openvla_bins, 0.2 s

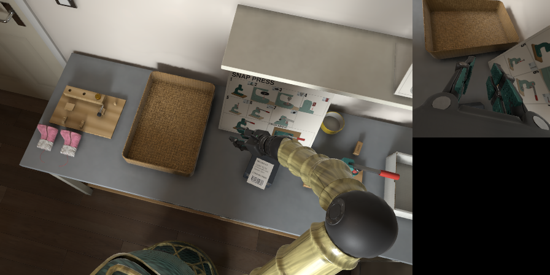R 126 1 1235, -52 -15 84, 66 -70 28, 35. Base. Camera 1370, 1 -35 -94

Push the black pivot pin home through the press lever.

128 128 128 128 128 128 80 128 128 153
